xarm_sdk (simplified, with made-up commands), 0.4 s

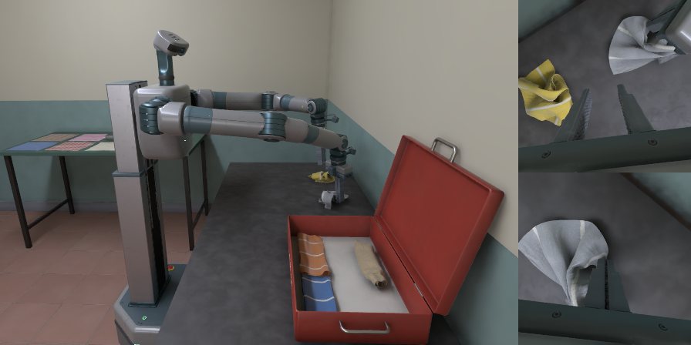R 801 -45 24, 12 6 -99, 47 -88 0, 2. L 733 121 146, 13 -5 -99, -35 -94 0, 44. Base. Camera 526 -1507 625, -5 95 -31, 100 5 -1
right.set_servo_cartesian([800.8, -44.7, 24.2, -180.0, -7.9, 27.9])
right.set_gripper_position(13)
left.set_servo_cartesian([733.4, 121.1, 145.7, 180.0, -8.0, -20.3])
left.set_gripper_position(289)
base.move(0.0, 0.0, 0.0)

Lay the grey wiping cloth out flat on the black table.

right.set_servo_cartesian([803.6, -68.2, 41.7, -180.1, -7.9, 40.7])
right.set_gripper_position(32)
left.set_servo_cartesian([733.2, 121.0, 145.9, 180.0, -8.0, -20.3])
